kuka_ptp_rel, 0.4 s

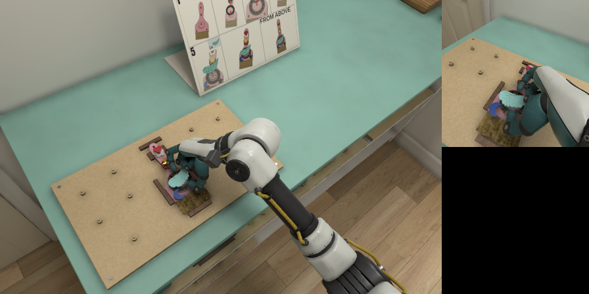R joints 29 29 95 47 -76 19, 583 -312 24, 3 46 -89, 100 -9 0, 26, tips 17 19 108, 17 75 109, 6 44 68, -10 41 59, -22 40 55. Torso joints 272. Base. Camera 343 -71 670, 29 -48 -83, -76 -64 10

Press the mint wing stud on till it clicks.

GRIP(23.5)
SET_index({index_x 0.0, index_y -1.4, index_z -0.3})
SET_middle({middle_x 0.0, middle_y -0.8, middle_z 4.2})
SET_ring({ring_x 0.1, ring_y 0.3, ring_z 4.6})
SET_little({little_x 0.5, little_y -1.5, little_z 4.6})
